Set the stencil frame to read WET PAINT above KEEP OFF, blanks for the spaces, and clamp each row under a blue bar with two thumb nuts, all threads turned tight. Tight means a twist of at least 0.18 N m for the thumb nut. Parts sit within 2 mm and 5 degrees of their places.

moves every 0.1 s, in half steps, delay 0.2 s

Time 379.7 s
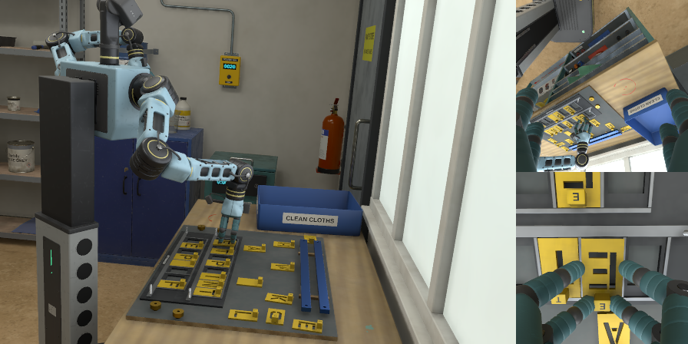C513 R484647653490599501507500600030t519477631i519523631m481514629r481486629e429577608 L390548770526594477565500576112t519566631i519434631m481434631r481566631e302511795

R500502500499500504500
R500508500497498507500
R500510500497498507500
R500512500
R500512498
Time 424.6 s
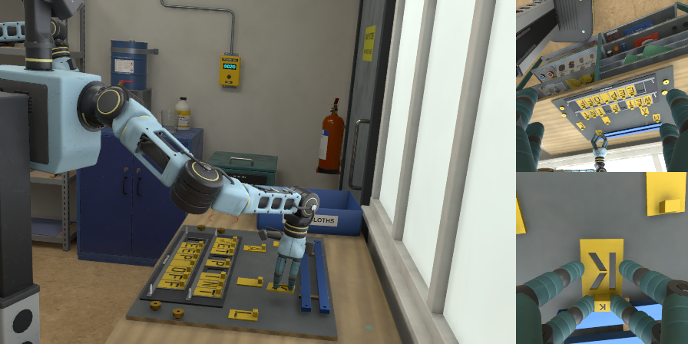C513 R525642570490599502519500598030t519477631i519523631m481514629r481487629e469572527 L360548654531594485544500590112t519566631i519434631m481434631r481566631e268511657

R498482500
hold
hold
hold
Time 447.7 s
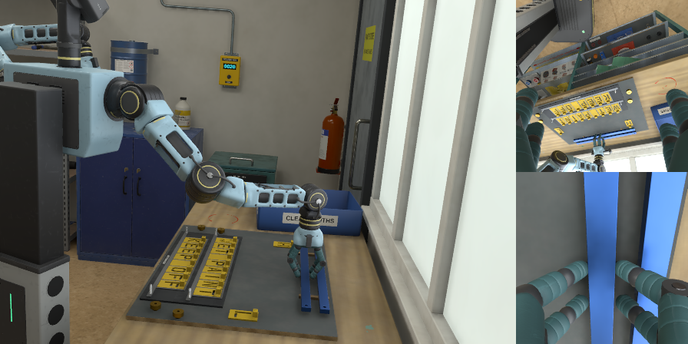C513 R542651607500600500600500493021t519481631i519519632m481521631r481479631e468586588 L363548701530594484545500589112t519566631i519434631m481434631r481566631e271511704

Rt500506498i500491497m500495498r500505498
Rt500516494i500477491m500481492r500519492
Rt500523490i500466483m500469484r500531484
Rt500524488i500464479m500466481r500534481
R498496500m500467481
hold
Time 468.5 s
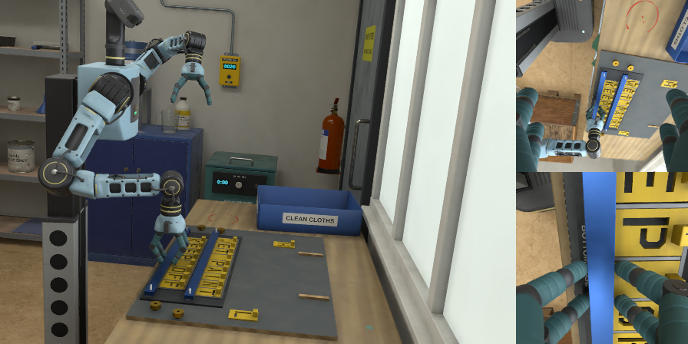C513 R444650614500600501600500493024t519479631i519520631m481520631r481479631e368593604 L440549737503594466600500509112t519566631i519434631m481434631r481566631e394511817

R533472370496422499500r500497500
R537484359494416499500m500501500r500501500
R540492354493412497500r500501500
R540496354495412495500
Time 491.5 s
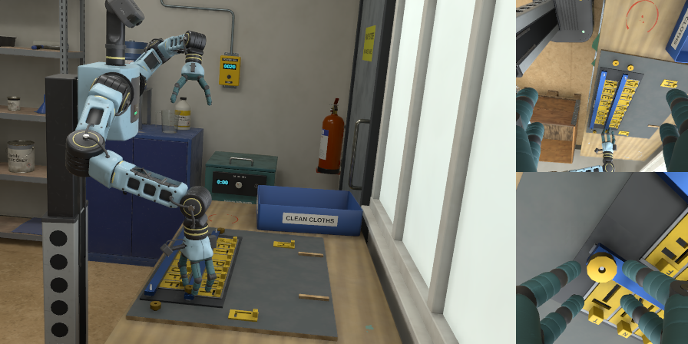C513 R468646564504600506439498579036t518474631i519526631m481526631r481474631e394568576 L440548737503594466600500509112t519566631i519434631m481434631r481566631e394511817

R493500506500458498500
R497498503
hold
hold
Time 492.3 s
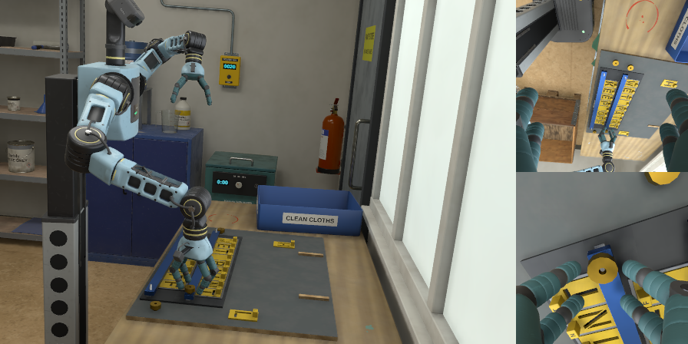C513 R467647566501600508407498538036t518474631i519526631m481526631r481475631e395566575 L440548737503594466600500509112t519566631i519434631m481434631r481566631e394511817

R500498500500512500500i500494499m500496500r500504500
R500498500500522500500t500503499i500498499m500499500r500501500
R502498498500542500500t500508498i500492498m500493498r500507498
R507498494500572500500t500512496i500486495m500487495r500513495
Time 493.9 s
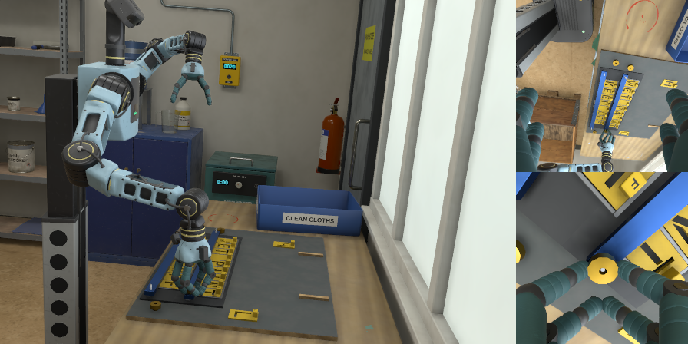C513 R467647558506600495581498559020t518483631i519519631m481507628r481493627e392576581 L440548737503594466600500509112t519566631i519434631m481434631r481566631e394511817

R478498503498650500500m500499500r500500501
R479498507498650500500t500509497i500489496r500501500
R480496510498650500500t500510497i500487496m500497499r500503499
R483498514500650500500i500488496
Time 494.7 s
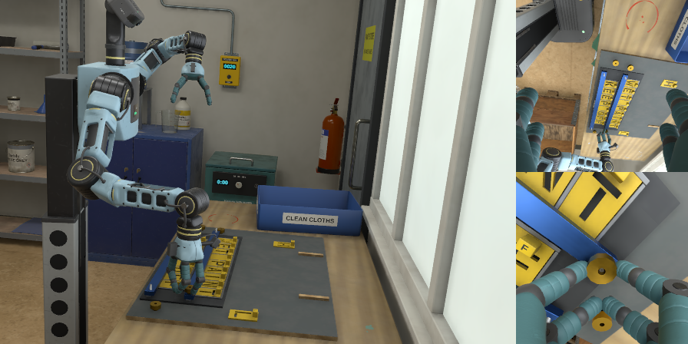C513 R461647559495600495551498414020t518482631i519518631m481507627r481493628e393589591 L440548737503594466600500509112t519566631i519434631m481434631r481566631e394511817

R503498522500650500500t500509497r500499500
R507498521500650500500
R510498518500650502500m500499500r500501500
R514498517500650502500t501510497i500489497m500498500
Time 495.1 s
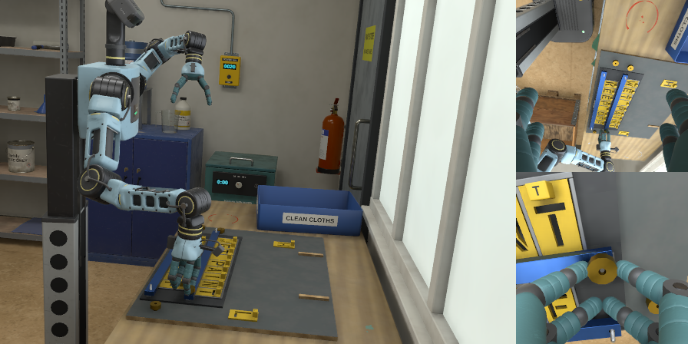C513 R460647563493600501470499405020t518482631i519519631m481508627r481492627e397595599 L440549737503594466600500510112t519566631i519434631m481434631r481566631e394511817

R517498513500650502500
R519498510498650500500
R519498504498650500500
R518498500500640502500t500508497i500490496m500501500r500499500
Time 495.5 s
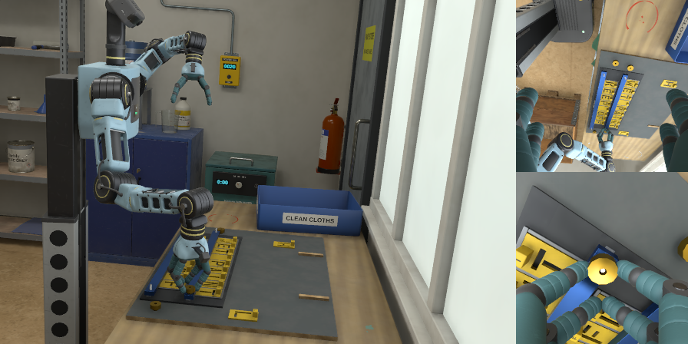C513 R463647566495600507409499458020t518483631i519519631m481507628r481493628e405599608 L441549737503594466600500509112t519566631i519434631m481434631r481566631e394511817

R516498497500626502500t500507498i500492497m500502501
R512498497500596502500m500503501r500498501
R506498499498558500500t500506498
hold
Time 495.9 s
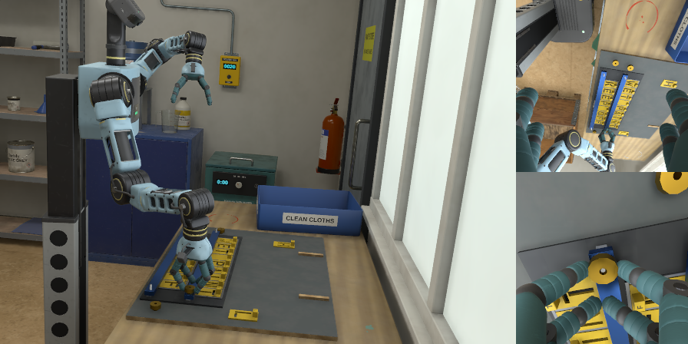C513 R466647566501600509406498533020t518483631i519520631m481508628r481492628e413600616 L441549737503594466600500509112t519566631i519434631m481434631r481566631e394511817

Rt500507498
Rm500499500
R498498502500500500500i500491497r500501499
Rt500506498i500493498
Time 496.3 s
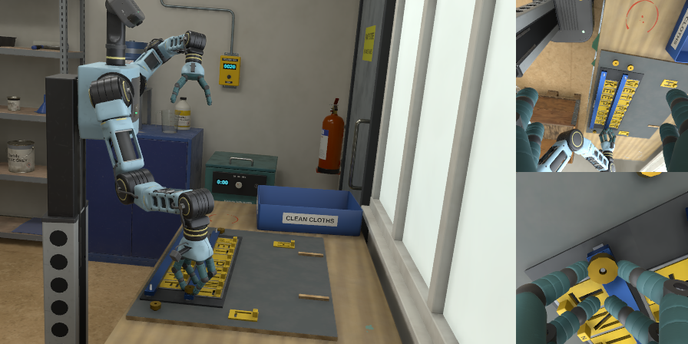C513 R467647565502600508413498549021t518483631i519520631m481509629r481491629e416600619 L440548737503594466600500509112t519566631i519434631m481434631r481566631e394511817

R497498503500494500500t500502499i500498499m500501500r500500501
R497498503500488500500t500499500i500501500m500502500r500498501
Rt500497500i500503500m500504500r500496501
R496496501500488500500t500495500i500505500m500506500r500494500
R494496501500474500500t500491499i500509500m500512501r500487501
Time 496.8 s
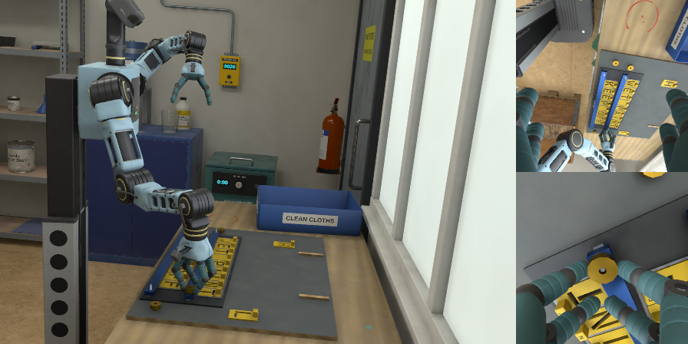C513 R467647565502600508411498546023t518481632i519521631m481510629r481490629e416600619 L440548737503594466600500509112t519566631i519434631m481434631r481566631e394511817

R490496502500450500500t500494500i500504500m500512502r500488502
R484496503500414500500t500497500i500501500m500510502r500490502
R478494503500380500500
R475494499500358500500
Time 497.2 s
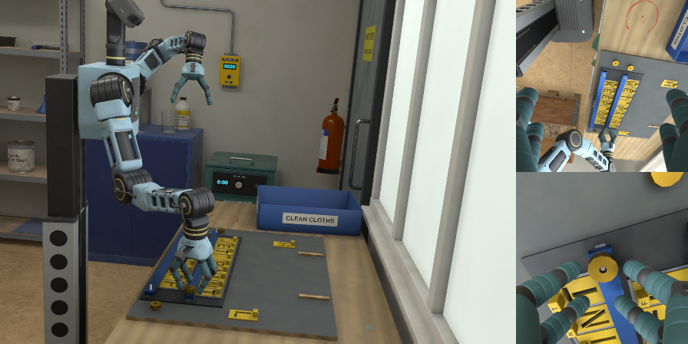C513 R466646566500600508404498529037t518473631i519527631m481521630r481479630e415600617 L440549737503594466600500509112t519566631i519434631m481434631r481566631e394511817

R474496495502348500500r500498500e445492446
R478498491502346500500m500501500e445486442
R481500488502344500500e446480440
R484500483502344500500
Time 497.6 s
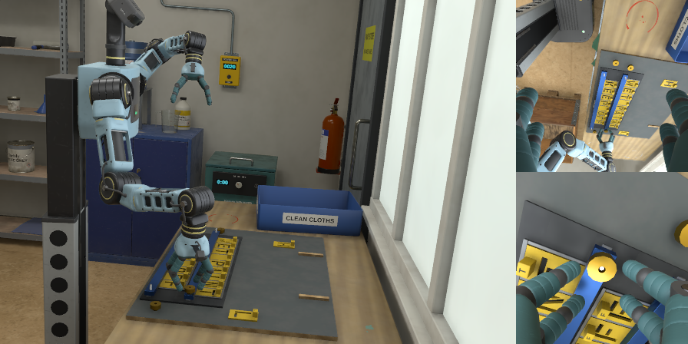C513 R463646565494600505411497455037t518473631i519526631m481525631r481475631e408600611 L440549737503594466600500509112t519566631i519434631m481434631r481566631e394511817

R488500480502344500500
R491498479502344500500
R495498478502344500500
R502498479502344500500
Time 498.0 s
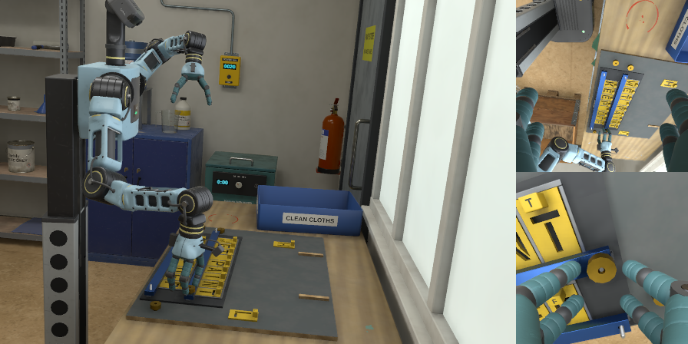C513 R460646562492600499478498403037t518473631i519526631m481526631r481474631e399596602 L440548737503594466600500509112t519566631i519434631m481434631r481566631e394511817

R506498480500344500500
R510498481500346500500
R515498484500346500500
R518500490502344500500
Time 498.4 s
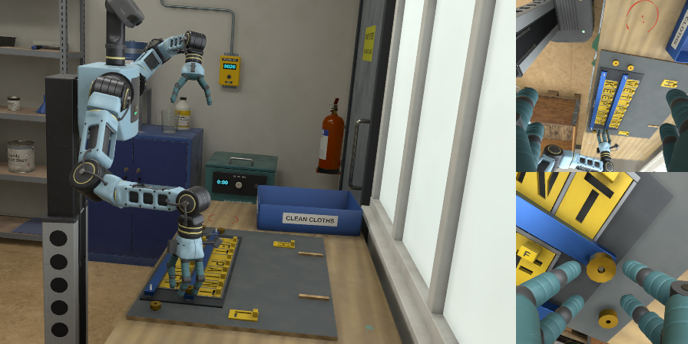C513 R461646559495600494560498420037t518473631i519526631m481526631r481474631e394591593 L440548737503594466600500509112t519566631i519434631m481434631r481566631e394511817

R519502494502346500500
R518502498502360500500
R515502501502380498500
R509500502500420498500
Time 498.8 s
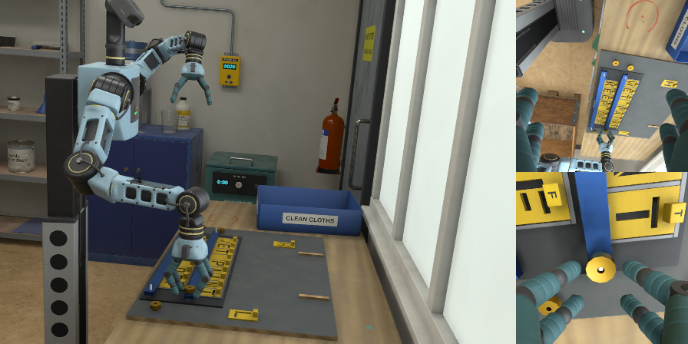C513 R465646557501600492600498494037t518473631i519526631m481526631r481474631e392584586 L440548737503594466600500509112t519566631i519434631m481434631r481566631e394511817

R505500503
R500500502500484500500
hold
hold
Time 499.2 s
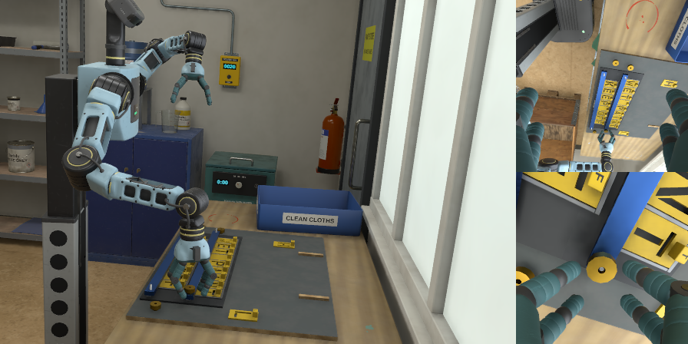C513 R466647557505600494593498537037t518473631i519526631m481526631r481474631e391580583 L440548737503594466600500509112t519566631i519434631m481434631r481566631e394511817

hold
R498498500500506500500t500512500i500488500m500489500r500512500
R496498501500512500500t500507498i500491498m500491498r500509498
R496498501500514500500t500504500i500496500m500497500r500503500
R496498501500514498500m500496500r500504500
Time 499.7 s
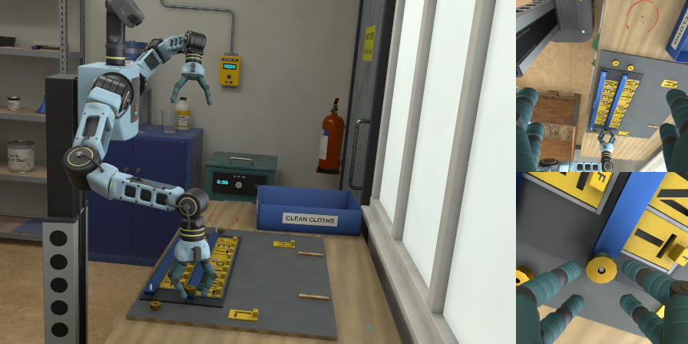C513 R466647557505600494593498537031t518476631i519524631m481524631r481476631e392580583 L440548737503594466600500509112t519566631i519434631m481434631r481566631e394511817

R494496501500530500500t500499500
R490498500500554500500
R486498501500582500500t500507498i500491497m500493498r500507498
R482498502500602500500t500516494i500477490m500481491r500519491
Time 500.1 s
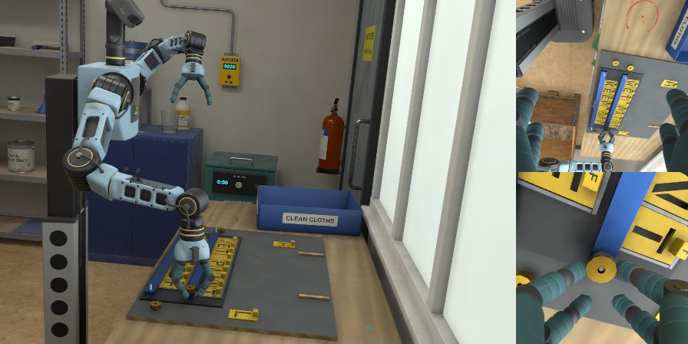C513 R466647557504600494596498528024t518480631i519520631m481517631r481483631e391581584 L440548737503594466600500509112t519566631i519434631m481434631r481566631e394511817

R480498504498614500500t500524490i500466482m500471483r500529483
R481498506498616500500t500523489i500466481m500475484r500525484
R483498508498608500500t500522490i500467482m500480488r500520488
R486498509500596500500i500468483m500482489r500518489
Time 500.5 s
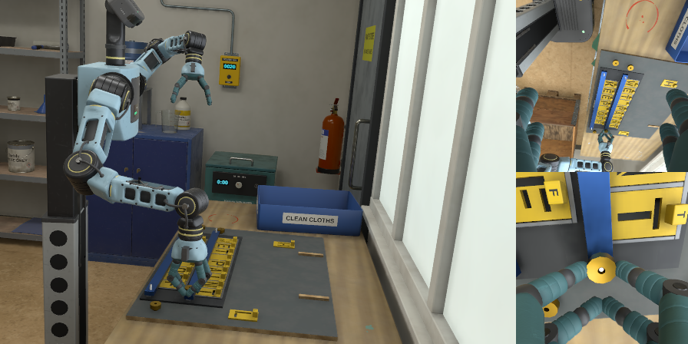C513 R464647557500600493598498478019t518482630i519518630m481506626r481495627e392585587 L440548737503594466600500509112t519566631i519434631m481434631r481566631e394511817

R490498510500586500500t501521491i500469484m500482490r500518490
R490498510500580500500t501520491m500483490r500517490
R492498510500576500500t500520492i500470485m500483491
R494498511500576500500m500484491r500516490
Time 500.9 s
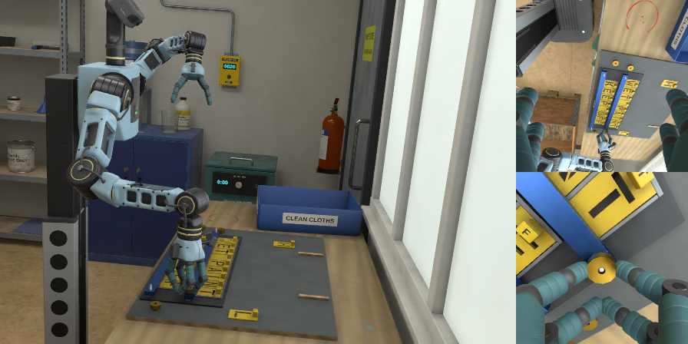C513 R461647558496600493571498429019t518482630i519518630m481505626r481495626e393589591 L440548737503594466600500509112t519566631i519434631m481434631r481566631e394511817

R494498511500574500500
R494498511500574500500t500519492i500471486r500516491
R497498513500574500500i500472486m500485491r500515491
R497498513500572500500
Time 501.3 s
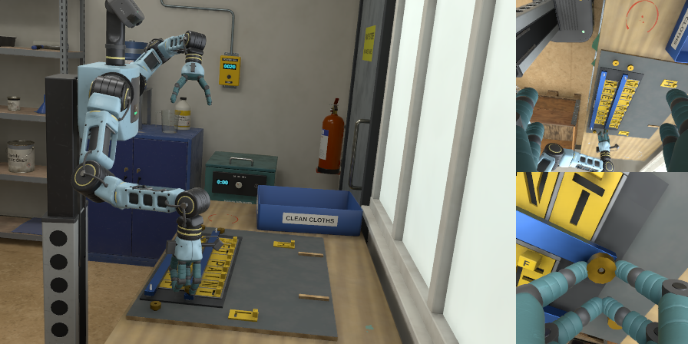C513 R460647560494600496535498406019t518482630i519518631m481505627r481495627e395592595 L440548737503594466600500509112t519566631i519434631m481434631r481566631e394511817

R498498511500560500500m500485492r500515492e512510516
R498498509500544500500t501513495i500479491m500492496r500508496
R499498506500532500500t501508498i500487496m500499500r500501500
R499498504500528500500
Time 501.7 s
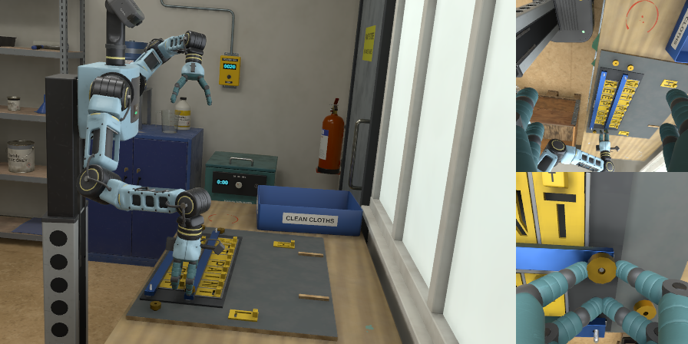C513 R460647562493600499496498400019t518482630i519518631m481505627r481495627e397595599 L440548737503594466600500509112t519566631i519434631m481434631r481566631e394511817

R499498504500526500500t500510497i500485495m500497499r500503499
R499498504500528500500t500512496i500482493m500494497r500506497
R501498506500540500500t500514495i500480492m500492496r500508496
R502498508498552500500t500515495i500478491m500490495r500510495
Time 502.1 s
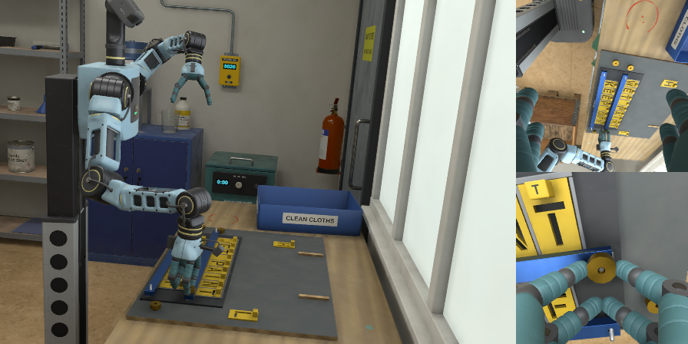C513 R460647562492600500479498402021t519481631i519518631m481507628r481493628e398596600 L440548737503594466600500509112t519566631i519434631m481434631r481566631e394511817

R502498508498550500500t500516494i500476489m500489494r500512494
R502498508500542500500t500517493i500474488m500487493r500513493
R501498504500532500500i500475488m500488493
R501498504500528500500i500475489m500488494r500512494
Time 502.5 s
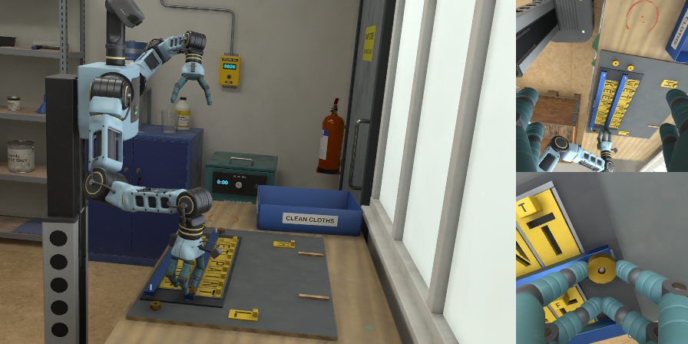C513 R461647563492600502456498410020t518482631i519518631m481506627r481494627e400597603 L440549737503594466600500509112t519566631i519434631m481434631r481566631e394511817

R501498504500526500500t501516494i500476489m500489494
R498498500500496500500
hold
hold
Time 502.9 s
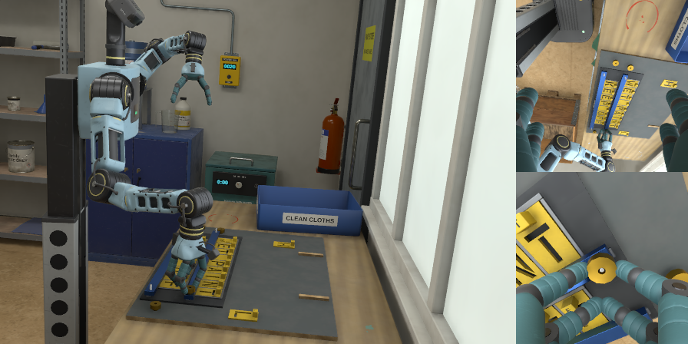C513 R461647564492600503441498419020t518482631i519518631m481506627r481495627e402598605 L440548737503594466600500509112t519566631i519434631m481434631r481566631e394511817

hold
hold
R498498500500506500500t500518492i500472486m500485491r500515491
R498498502500514500500t500523489i500466481m500480487r500521486
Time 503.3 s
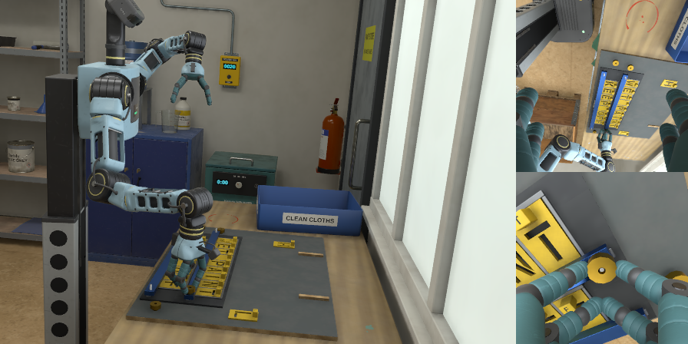C513 R461647564492600503446498416020t518482631i519518631m481506627r481495627e401598604 L440548737503594466600500509112t519566631i519434631m481434631r481566631e394511817

R501498504500526500500i500465480m500479486
R501498504500536498500t501523489r500521486
R503498505500542498500
R503498505500546500500
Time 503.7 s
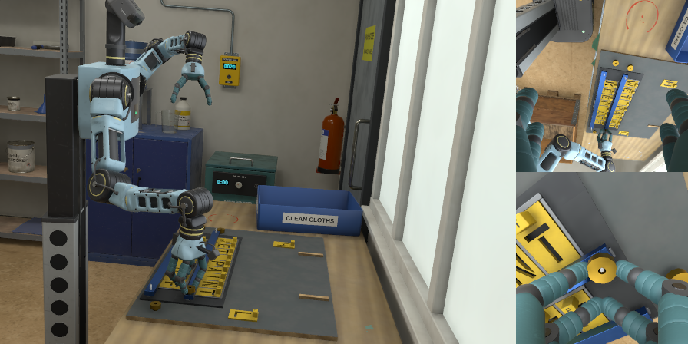C513 R461647564492600503441498419019t518483630i519518631m481505627r481495627e402598605 L441549737503594466600500509112t519566631i519434631m481434631r481566631e394511817

R503498505500548500500
R503498505500548500500
R503498503500540500500
R502498502500530500500
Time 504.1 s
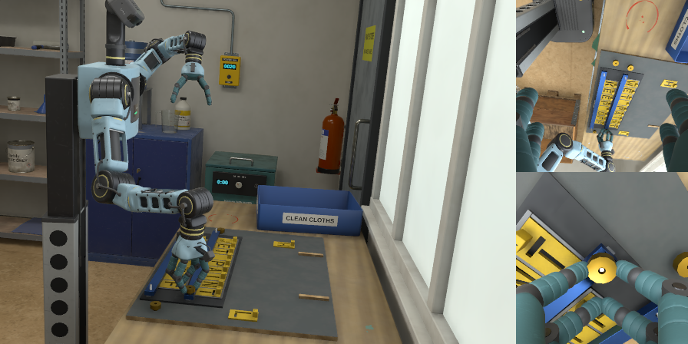C513 R462647565494600505424498436019t518483630i519518631m481505627r481495627e404599608 L440548737503594466600500509112t519566631i519434631m481434631r481566631e394511817

R503498497500522500500
R503498497500518498500
R503498495498516498500
R503498495498518498500
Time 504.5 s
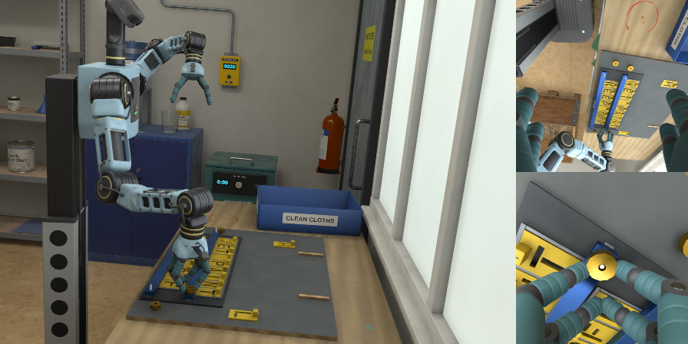C513 R462647566494600507413498451018t518483630i519517631m481505627r481495627e406600610 L440549738503594466600500510112t519566631i519434631m481434631r481566631e394511817

R505498495498526500500
R507498494500536500500
R507498494500542498500
R507498494500544498500
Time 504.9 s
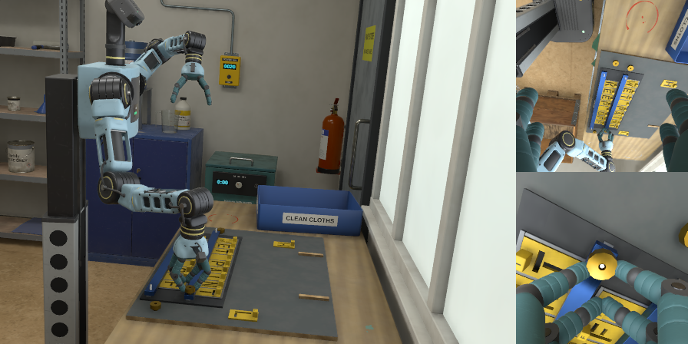C513 R462647567495600507408498460018t518483630i519517631m481505627r481495627e407600611 L440549738503594466600500509112t519566631i519434631m481434631r481566631e394511817

R505498495498538498500
R505498495498530500500
R502498498498522500500
R502498498500518500500
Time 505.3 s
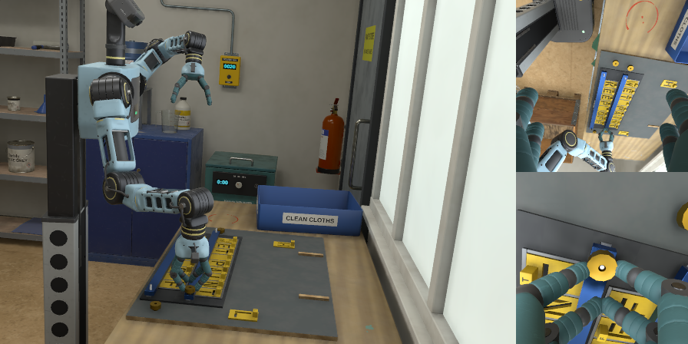C513 R464647566497600508402498482018t518483630i519517631m481505627r481495627e410600613 L440549738503594466600500509112t519566631i519434631m481434631r481566631e394511817

R502498498500516500500e502498498
R502498498500518500500
R502498498500526500500
R503498497500534498500
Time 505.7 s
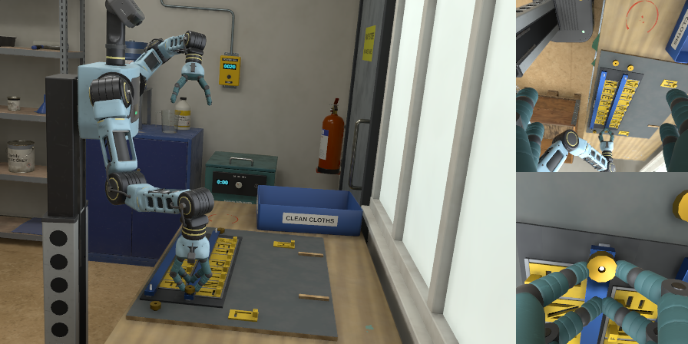C513 R464647566498600508400498493018t518483630i519518631m481505627r481495627e411600614 L440549737503594466600500509112t519566631i519434631m481434631r481566631e394511817

R503498497500534498500
R502498500500528500500
R502498500500522500500
R502498500500518500500
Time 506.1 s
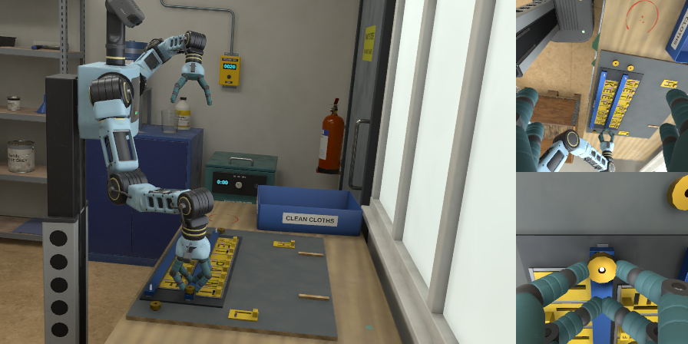C513 R465647566499600508400499508018t518483630i519518631m481505627r481495627e412600615 L440549737503594466600500509112t519566631i519434631m481434631r481566631e394511817

R498500500500494500500
hold
Ri499465480
Ri499465480
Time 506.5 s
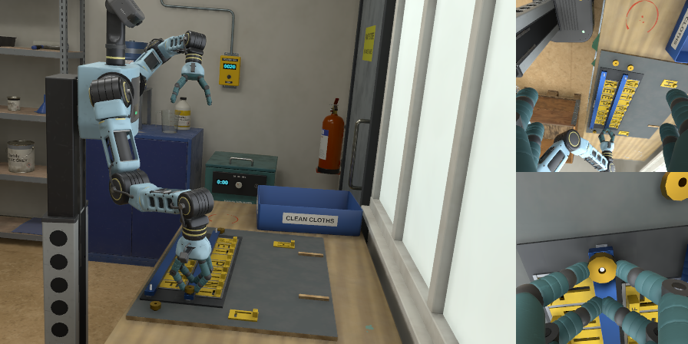C513 R465647566500600509401498516019t518483630i519518631m481505627r481495627e413600616 L440548737503594466600500509112t519566631i519434631m481434631r481566631e394511817

Ri499465480
R498498500500498498500t500512496i499481492m500489494r500511494
R496498501500492498500t499500500i500499500m500501500r500501500
R496498501500490498500t500498500i500502500m500502500r500498500
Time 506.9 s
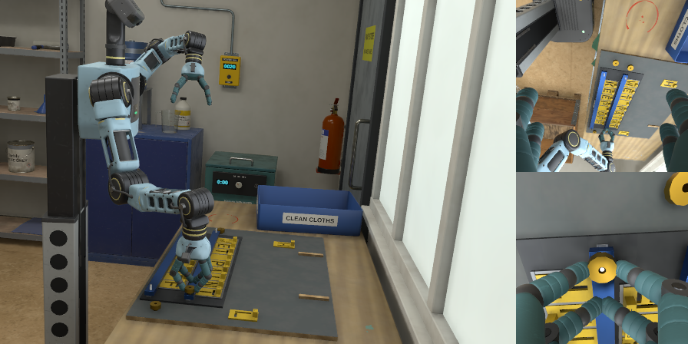C513 R465647566499600509401498511019t518483630i519518631m481505627r481495627e412600615 L440549737503594466600500509112t519566631i519434631m481434631r481566631e394511817

R496500501t500496500i500504500m500504500r500496500
Rt501489500i500510500m500514502r500485502
Rt501486500i500513499m500519503r500480503
Rt501492501i500508500m500518503r500482503
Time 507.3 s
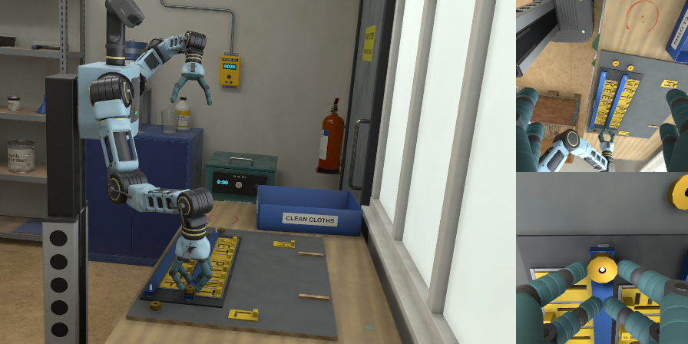C513 R465647566500600508400499507026t518479630i519522631m481509627r481492627e412600615 L440549737503594466600500509112t519566631i519434631m481434631r481566631e394511817

Rm500512502r500488502
Rm500507501r500493501
hold
R496488499500492500500
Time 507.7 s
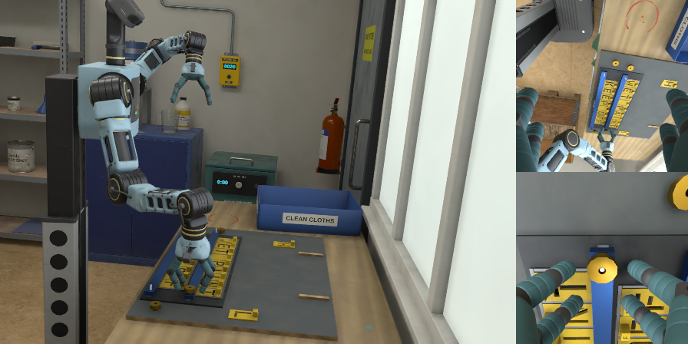C513 R465647566500600508400499507046t519469631i519531631m481528631r481472631e412600615 L440548737503594466600500509112t519566631i519434631m481434631r481566631e394511817

R495468495500478500500
R490460490500454500500r500499500
R486466483500424500500
R481480479500402500500
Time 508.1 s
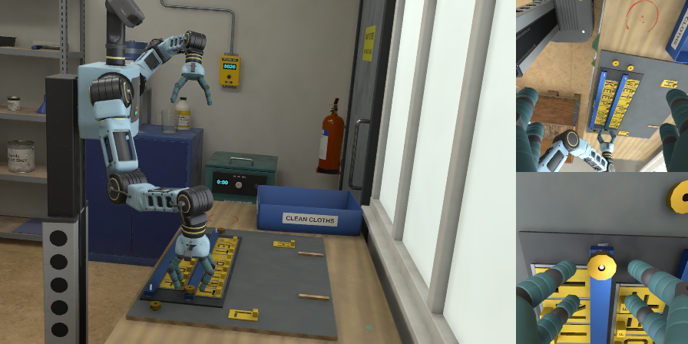C513 R465644566499600508400499500046t519469631i519531631m481530631r481470631e411600615 L440549737503594466600500509112t519566631i519434631m481434631r481566631e394511817

R478490476500388500500
R478496474500384500500e460482445
R478498474502382500500e458478446
R478498474502382500500
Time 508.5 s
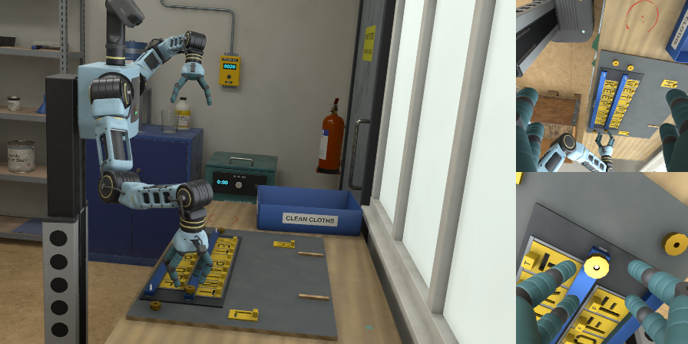C513 R462641562495600506414499449046t519469631i519531631m481530631r481469631e408599608 L440548737503594466600500509112t519566631i519434631m481434631r481566631e394511817

R477498476502380500500
R477500476500380500500
R477500476500380500500
R478498476500382500500
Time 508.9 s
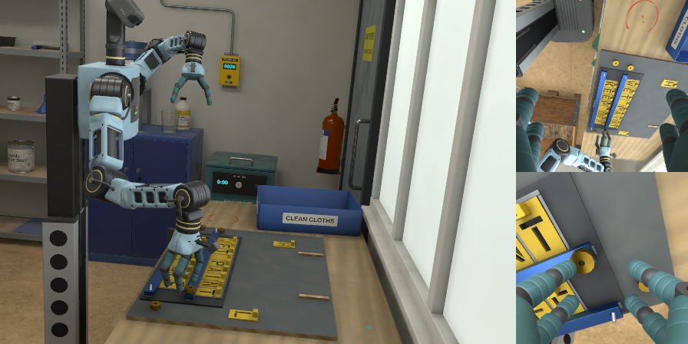C513 R459641558492600502464499407046t519469631i519531631m481530631r481469631e401595600 L440548737503594466600500509112t519566631i519434631m481434631r481566631e394511817

R478498476502382500500
R478498474502382500500
R476498474502380500500
R477498476500380500500
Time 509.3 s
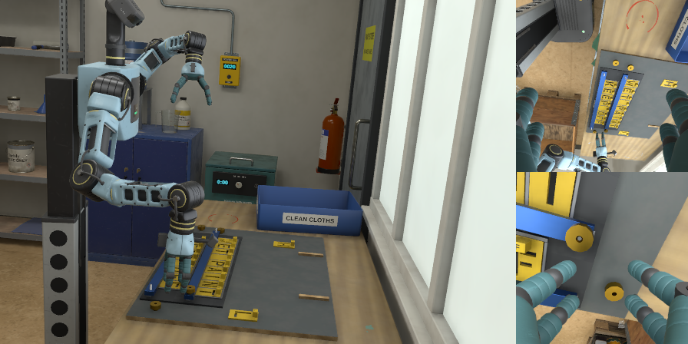C513 R455641554492600497529499404046t519469631i519531631m481530631r481469631e394591594 L440548737503594466600500509112t519566631i519434631m481434631r481566631e394511817

R477498476500380500500
R477498476500380500500
R477498476500382500500
R477498476500382500500
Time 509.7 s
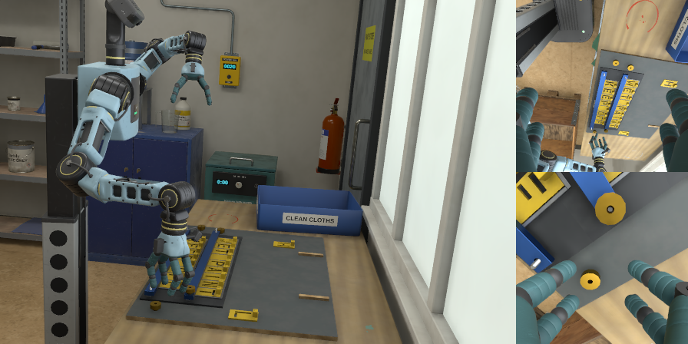C513 R452641549496600493582499443046t519469631i519531631m481530631r481469631e387586588 L440548737503594466600500509112t519566631i519434631m481434631r481566631e394511817

R477500476500382500500
R479512478500394500500
R484528481498416500500
R487532488498442500500
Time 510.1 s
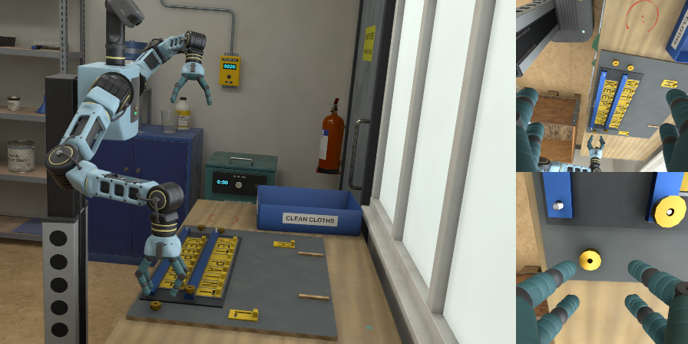C513 R449641545501600492600499506046t519469631i519531631m481530631r481469631e381580585 L440548737503594466600500509112t519566631i519434631m481434631r481566631e394511817

R493524495
R496510499500486500500
hold
hold
